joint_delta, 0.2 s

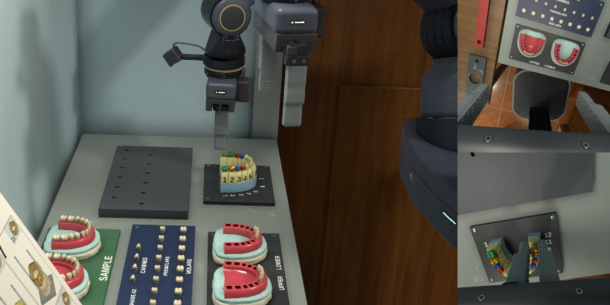R joints -6 36 -16 106 -17 38 21, 451 -256 72, 0 0 -100, -25 -97 0, 10. L joints -29 26 -7 90 -16 73 29, 451 96 275, 0 0 -100, 0 -100 0, 110. Torso joints 519. Base. Camera 686 934 580, -19 -90 -40, -98 19 4

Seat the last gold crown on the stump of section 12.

R503512498503501486504498 B500500500
